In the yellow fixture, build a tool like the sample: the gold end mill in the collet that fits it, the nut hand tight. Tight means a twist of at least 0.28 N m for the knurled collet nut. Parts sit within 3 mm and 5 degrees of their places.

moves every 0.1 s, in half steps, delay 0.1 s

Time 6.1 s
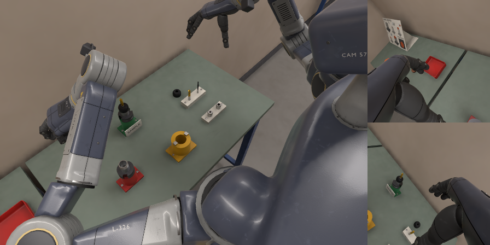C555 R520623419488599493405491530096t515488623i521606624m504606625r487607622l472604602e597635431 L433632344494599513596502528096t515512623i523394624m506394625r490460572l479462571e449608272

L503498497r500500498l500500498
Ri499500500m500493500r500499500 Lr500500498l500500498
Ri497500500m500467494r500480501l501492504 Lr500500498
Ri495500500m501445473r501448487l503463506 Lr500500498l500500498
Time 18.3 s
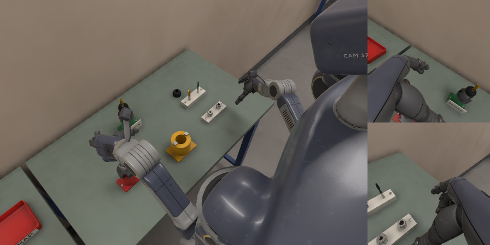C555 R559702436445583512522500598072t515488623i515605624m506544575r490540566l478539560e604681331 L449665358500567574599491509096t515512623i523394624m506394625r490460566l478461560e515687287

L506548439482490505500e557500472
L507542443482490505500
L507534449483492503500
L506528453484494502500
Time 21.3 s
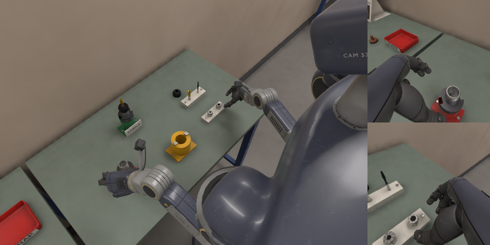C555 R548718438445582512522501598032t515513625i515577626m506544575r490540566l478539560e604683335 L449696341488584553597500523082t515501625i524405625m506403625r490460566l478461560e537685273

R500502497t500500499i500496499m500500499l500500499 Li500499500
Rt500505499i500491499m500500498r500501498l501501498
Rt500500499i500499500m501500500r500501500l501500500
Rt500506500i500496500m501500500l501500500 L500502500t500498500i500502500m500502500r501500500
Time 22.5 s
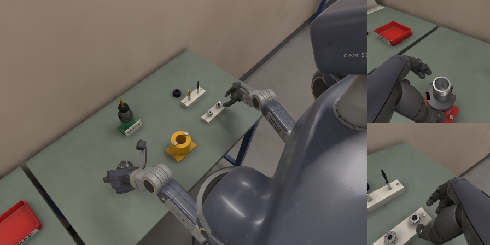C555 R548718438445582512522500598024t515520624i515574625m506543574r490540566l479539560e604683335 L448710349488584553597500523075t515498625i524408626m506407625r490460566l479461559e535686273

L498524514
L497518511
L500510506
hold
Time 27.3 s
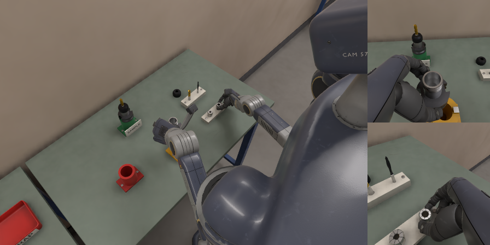C555 R542729440445583512521500598011t515527624i515563625m506544574r490540565l479539559e603684339 L492692384526584548588500452056t514489625i523418625m506419625r490457556l478459551e524687280

R501474499t501515496i502488496m500500497r500500497l501500497 L522500512501510499500
R501464496i502487496m500500497r500500497 L511498503501504499500
R501454496m500500497r500500497l500500498
R501460496m500500497r500500497l500500498
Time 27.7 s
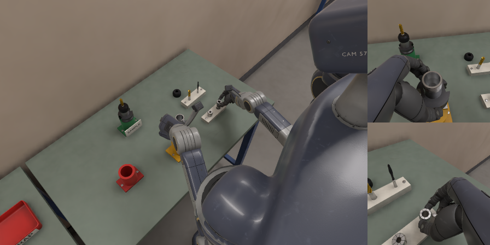C555 R542723440445583512521500598010t515528624i515563625m506544570r490540561l479539556e603684339 L496693387530584545584500446056t514489625i523418625m506419625r490457556l478459551e523687282

R501470499
R501482499m500500497r500501497l500501498
Lt506465492
Rm500500497l500501498
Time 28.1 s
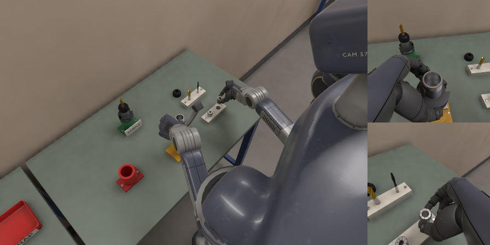C555 R542718440445583512521500598010t515528624i515563625m507544567r491541558l479540553e603684339 L496693387530584546584500446056t515489625i523418625m506419625r490457556l478459551e523687281

hold
Rm500501498r499501499l500501499 L501494496
L501504496
L501518496
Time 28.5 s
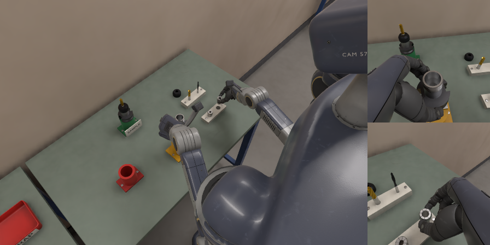C555 R542718440445583512521500598010t515528624i515563625m507545564r490542556l478541552e603684339 L496694387530584546584500446056t516489625i523418625m506419625r490457556l478459551e523687281

Rt502514496m500500499r500502499l500501499 L500530494
L501538496
L501542496
L501544496
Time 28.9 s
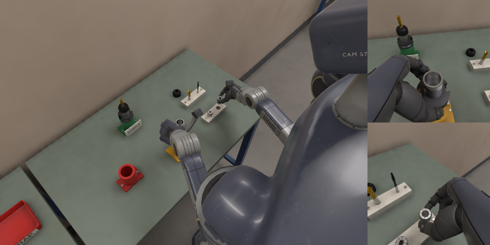C555 R542718440445583512521500598010t515529624i515563625m507545563r490543556l478542551e603684339 L496702387530584545584499446056t516489625i523418625m506419625r490457556l478459551e525687278

L501536496
L501526496
L500516497501498501500
L500510497
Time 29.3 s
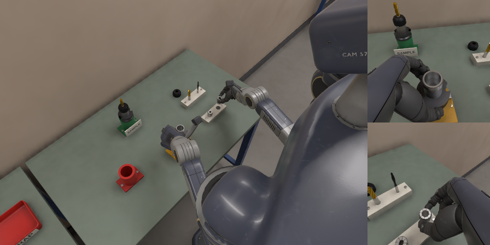C555 R542718440445583512521500598010t515529624i515563625m507545563r490543556l478542551e603684339 L496711387530584546584500446056t516489625i523418625m506419625r490457556l478459551e527687276

L501502499500504500500
L500496497500508500500t503465492
L500496497500510500500
L500498497500510500500
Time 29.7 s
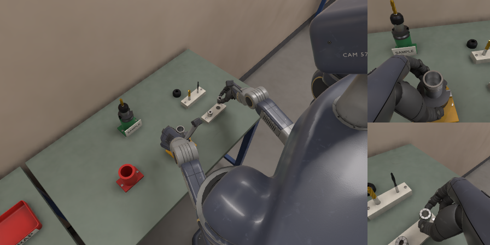C555 R542718440445583512521500598010t515529624i515563625m507545563r490543556l478542551e603684339 L496712387531584545582500443056t516489625i523418625m506419625r490457556l478459551e527687275

L500496497501510499500
L500494497503510500500
L500494497501506501500
L501498496500502500500
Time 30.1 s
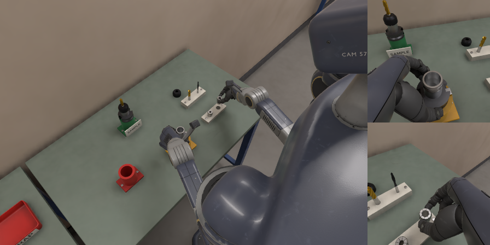C555 R542718440445583512521500598010t515529624i515563625m507545563r490543556l478542551e603684339 L496713387534584543578500437056t515489625i523418625m506419625r490457556l478459551e527687276

L503502497500496500500
L503506497500492500500
hold
hold
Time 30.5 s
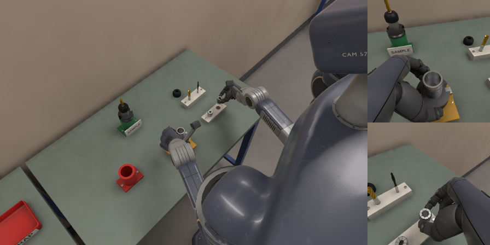C555 R542718440445583512521500598010t515529624i515563625m507545563r490543556l478542551e603684339 L496715387533584543580500440056t515489625i523418625m506419625r490457556l478459551e528687276

R497486494500498500500 L501500499t503473495i499513498m500513497
R493470487500494500500 L501498499t501491500i500504500m500505500
R488456483500490500500 Lt500501500i500499500m500499500
R484446479500486500500 Lt500502500i500498500m500498500
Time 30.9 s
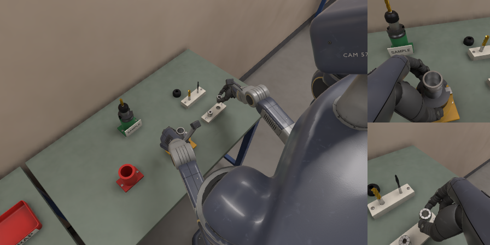C555 R540713438445583510518500598010t515529624i515563625m507545563r490543556l478542551e603684339 L496715387533584543580500440057t515491625i523418626m506418626r490457556l478459551e528687276

R481438476500486503500 Lt500502500i500497500m500497500
R481438474500484503500 L501498496t500503500i500496500m500496500
R477442469500482500500t500514496 L496488490t500511499i500489500m500489500r500502503l500500503
R471446464500482500500 L491476483t500509500l500501503
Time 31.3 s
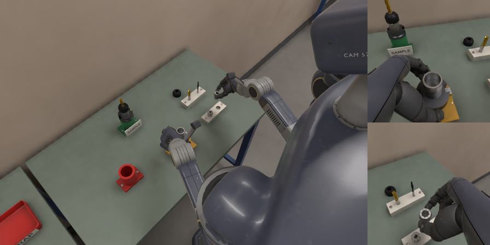C555 R536700433443582504506500600010t515529624i515563625m507545563r490543556l478542551e603685341 L496714387533584544580500440065t515494625i523414626m506414626r490457556l478459551e528687276

R465454458500482500500 L487462476t500506500i500494500r500502506l501502506
R462464456500480500500 L481450471t500501500l500501504
R461474451500478500500 L472448465500504500500t500499500l500500503
R458482449499478501500 L465454458500508500500r500500502l500500502
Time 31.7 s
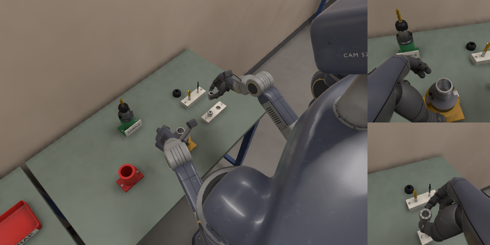C555 R527691422444583494489500599010t514529624i515563625m507545563r490543556l478542551e604686345 L491704380533584543579500439081t515502624i523405626m506406626r490459562l478460557e529687275

R455488446499478501500 L455466452500520500500r500500502
R455494446500478500500 L445478448500532497500r500500502
R456498447501480501500 L441484446500536497500r500500502l501500501
R456500447500480503500 L439486445501538499500
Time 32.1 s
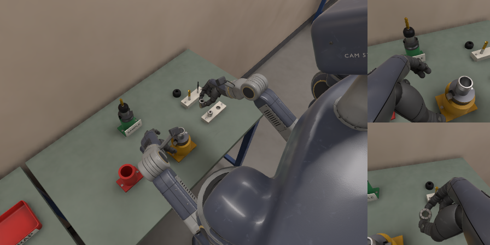C555 R518690412445583486475500597010t514529624i515563625m507545563r490543556l478542551e604686347 L482698370541583537568499426081t515501624i523405626m506406626r490459564l478460558e528687279

R455500446499480501500 L441486443503538500500l500500501
R455498446500480500500 L442486445501536499500r500500501
R458498446500480500500 L445488448501536499500
R456498447500480500500 L449488452500534500500
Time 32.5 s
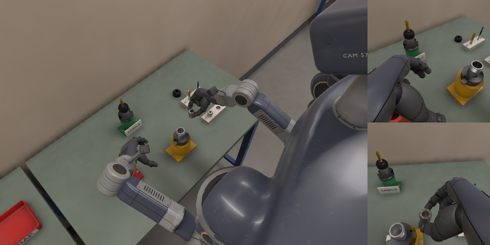C555 R507690400448582478460500592010t514529624i515563625m507545563r490543556l478542551e604686350 L469695358551582525544500410081t515501624i523405626m506406626r490459566l478461559e516687288

R459498450500480500500 L461490460500526500500
R466500457499482501500 L472492471500518500500
R480508472500490503500 L487496485
R491514486501496501500
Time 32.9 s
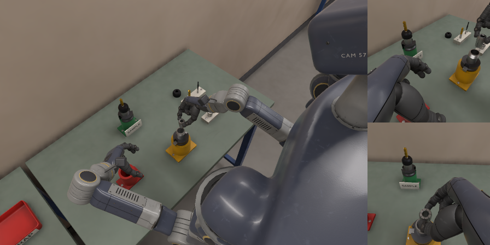C555 R499690389451582470448500586010t514529624i515563625m507545563r490543556l478542551e602687355 L460694350555582517528501404081t515501624i523405626m506406626r490459566l478461559e504684293

R500510494500498500500 L504498498
L503498500500500500500
hold
hold
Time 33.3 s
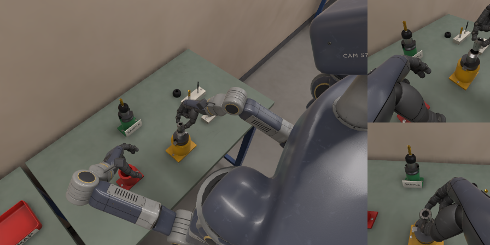C555 R498692388451582470447500585010t514529624i515563625m507545563r490543556l478542551e602687355 L460694350555582516528501404081t515501624i523405626m506406626r490459566l478461559e503684293

hold
hold
R503506500501500499500 L504498498
R503514500501500496500
R503520500
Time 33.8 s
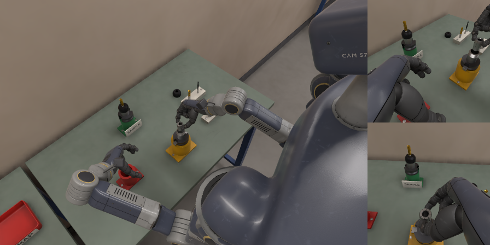C555 R498693389452582470447500585010t514529624i515563625m507545563r490543556l478542551e602687355 L460694350555582516528501404081t515501624i523405626m506406626r490459566l478461559e503684293

R503522500
R503524500
R503522500
R503518500t502514496i502488497
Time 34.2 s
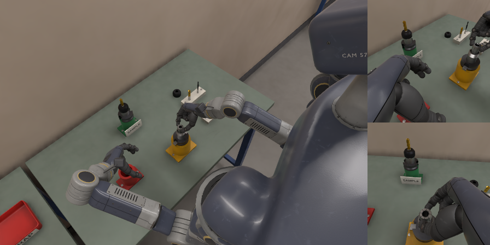C555 R498698389453583470447500585010t514529624i515563625m507545563r490543556l478542551e604687354 L460694350555582516528501404081t515501624i523405626m506406626r490459566l478461559e503684293

R503512500t502511497i502491497
Rt500503499i500497499
R501502499t500499500i500500499
R501500499t500497500i500502500
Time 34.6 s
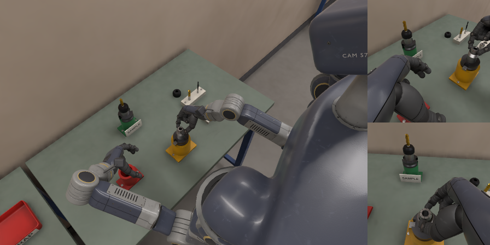C555 R498701389453583471447500585010t515529624i516564625m507545563r490543556l478542551e604687352 L460694350555582516528501404081t515501624i523405626m506406626r490459566l478461559e503684293

Rt499497500i500503500
Rt499496500i500504500
Ri500503500
Rt500498500i500503500m500499505r500498504l500498503
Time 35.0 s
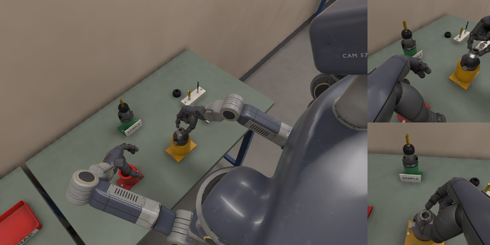C555 R498701389453583471447500585016t514525624i515567625m507545563r490543556l478542551e604687352 L460694350555582516528501404081t515501624i523405626m506406626r490459566l478461559e503684293

Rm500498507r500499503l500499503
Rm500498508r500498507l501498506
Rm500500506r500499504l501499503
Ri500501500m499501504r500500504
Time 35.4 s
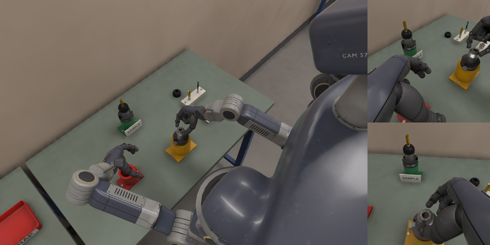C555 R498701389453583471447500585018t514523624i515570625m507543569r490542560l478540554e604687352 L460694350555582516528501404081t515501624i523405626m506406626r490459566l478461559e503684293

Rm500500502r500500502l500500502
R503498500m500501502r500500502
R509488503r500500502
R514478508t501502500i500497500r500499502l501499502
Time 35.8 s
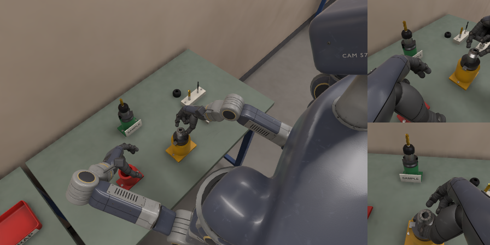C555 R498701389453583471447500585019t514523624i515571625m507543574r490541564l478540558e604687352 L460694350555582516528501404081t515501624i523405626m506406626r490459566l478461559e503684293

R522468518500502500500i500498500
R526464533500506500500t501507499i501494499m500500498r500500499l501500499
R527474553500516500500t500500501i499500500m499500500r500500501l500500501
R524488567500528500500t500504499i500495499m500500499r500500499l500501500
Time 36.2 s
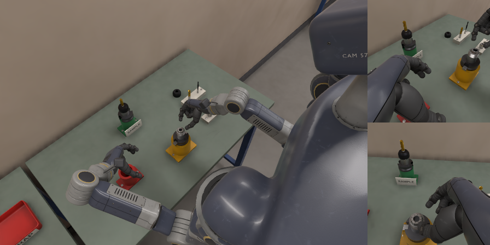C555 R502695393452583472449500586015t515526624i516568625m507544574r490540566l479539559e604687353 L460694350555582516528501404081t515501624i523405626m506406626r490459566l478461559e503684293

R522498579501534501500t500498501i499501501m500500501r500500501l500500501
R520502583501534501500t500504500i500497500
R519502582500534503500t500498501i500502501r500500501
R519504582499536501500i500501500
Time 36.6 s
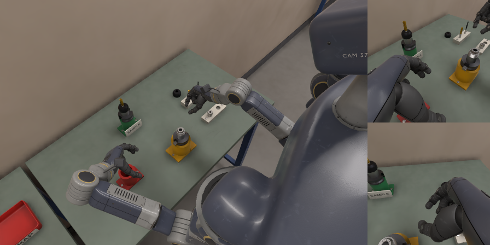C555 R507694413446583486474500596012t515528624i515566625m506544574r490541566l479539559e600687356 L460694350555582516528501404081t515501624i523405626m506406626r490459566l478461559e503684293

R519506582500536500500
R519508579501534501500
R517516572501532501500
R517524566500528500500
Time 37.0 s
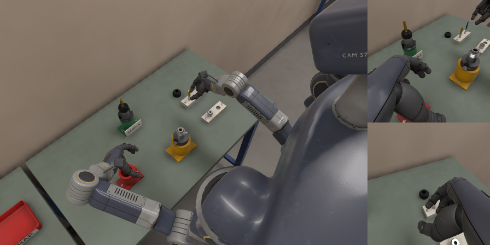C555 R510695430443582498497500600014t515526625i515568625m506544574r490540566l479539559e597687361 L460694350555582516528501404081t515501624i523405626m506406626r490459566l478461559e503684293

R514532558500522500500
R511540549501516501500
R511544541501512501500
R509544534500510500500
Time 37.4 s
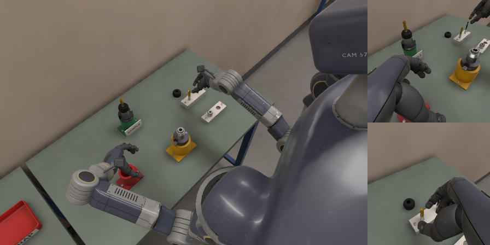C555 R512703443443582508514500599014t515526625i515568625m506544574r490540566l479539559e595687364 L460694350555582516528501404081t515501624i523405626m506406626r490459566l478461559e503684293

R506536525500508500500
R506524517
R506512508501504499500
hold
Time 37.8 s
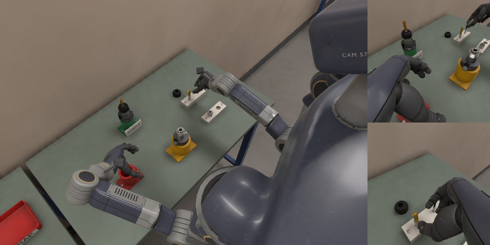C555 R514711450444582511520500598014t515526625i515568625m506544574r490540566l479539559e594687365 L460694350555582516528501404081t515501624i523405626m506406626r490459566l478461559e503684293

R500498497500500500500
hold
hold
R497508500t500501500
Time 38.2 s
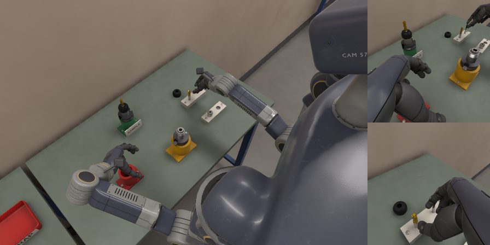C555 R514711450444582512521500598014t515526625i515568625m506544574r490540566l479539559e594687366 L460694350555582516528501404081t515501624i523405626m506406626r490459566l478461559e503684293

R490516502501500501500t500506499i500496499m500500499r500500499
R484522502t500501500i500498500m500499500r500499500
R483526503t500504499i500497500r500500499
R483524503t500498500i500501500m500500501r500500501
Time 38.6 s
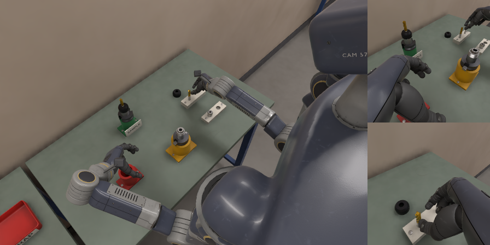C555 R511715451444582512521500598010t515529624i515566625m506543574r490540566l479539559e594687366 L460694350555582516528501404081t515501624i523405626m506406626r490459566l478461559e503684293

R486520503i500501500
R490516502
R492514500
R496508499
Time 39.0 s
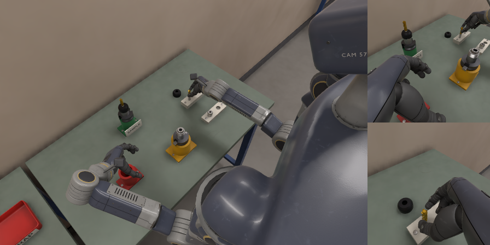C555 R508720452444582512521500598012t515528624i516566625m506543575r490540567l479539559e592687369 L460694350555582516528501404081t515501624i523405626m506406626r490459566l478461559e503684293

Rr500500499
hold
Rt500504500i500497500
hold
Rt500504500i500496500
Rt500504500i500496500
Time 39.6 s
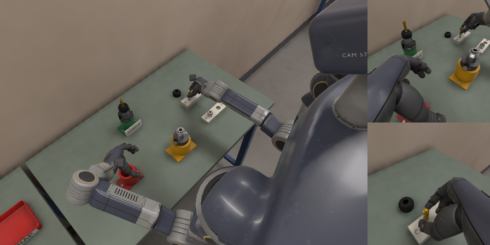C555 R507721452444582512521500598009t515530624i516565625m506543575r490540566l479539559e592687369 L460694350555582516528501404081t515501624i523405626m506406626r490459566l478461559e503684293

Ri500496500
Rt500503500i500496500
Rt500503500i500496500
Rt500504500i501496500
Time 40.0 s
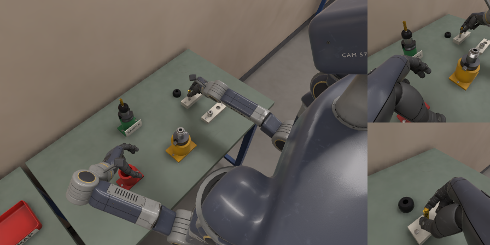C555 R507721452444582512521500598003t515534624i516560625m506543575r490540566l479539559e592687369 L460694350555582516528501404081t515501624i523405626m506406626r490459566l478461559e503684293

Rt500502499i500498499
Rt500508497i501492497m500500498r500500498l500500499
Rt501514494i502486494m500500497r500500497l500500497
Rt502516494i503485494m500500497l501500497
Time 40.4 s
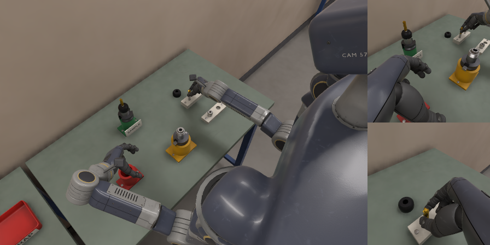C555 R507721452444582512521500598001t515535624i516558625m506544574r490540565l479539559e592687369 L460694350555582516528501404081t515501624i523405626m506406626r490459566l478461559e503684293

Rm500500497r500500497
Rm500500497r500500497l501501498
Rm500500497l500500498
Rm500500497r500500497l500500498
